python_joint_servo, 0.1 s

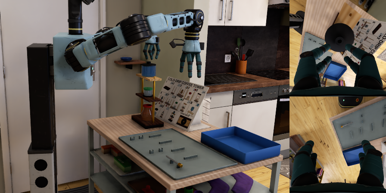R joints 122 40 -109 80 113 -97 -53, 524 -231 1282, 0 0 -100, 0 100 0, 112, tips 19 -66 131, 19 66 131, -19 66 131, -19 -66 131. L joints 100 65 -78 68 -94 110 48, 499 490 1256, 1 0 -100, 70 71 0, 34, tips 19 25 131, 19 -25 131, -19 -24 131, -19 25 131. Torso joints 854. Base. Camera 98 -1595 1509, 17 96 -23, 99 -17 3
right.servo_j([2.137, 0.705, -1.903, 1.402, 1.978, -1.691, -0.920])
right.gripper.move(0.112)
right.move_thumb(0.019, -0.066, 0.131)
right.move_index(0.019, 0.066, 0.131)
right.move_middle(-0.019, 0.066, 0.131)
right.move_ring(-0.019, -0.066, 0.131)
left.servo_j([1.742, 1.136, -1.363, 1.181, -1.641, 1.924, 0.831])
left.gripper.move(0.034)
left.move_thumb(0.019, 0.025, 0.131)
left.move_index(0.019, -0.025, 0.131)
left.move_middle(-0.019, -0.024, 0.131)
left.move_ring(-0.019, 0.025, 0.131)
torso.move(0.854)
base.move(0.000, 0.000, 0.000)

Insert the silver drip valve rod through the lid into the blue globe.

left.servo_j([1.732, 1.133, -1.340, 1.339, -1.589, 1.944, 1.000])
left.move_ring(-0.019, 0.024, 0.131)
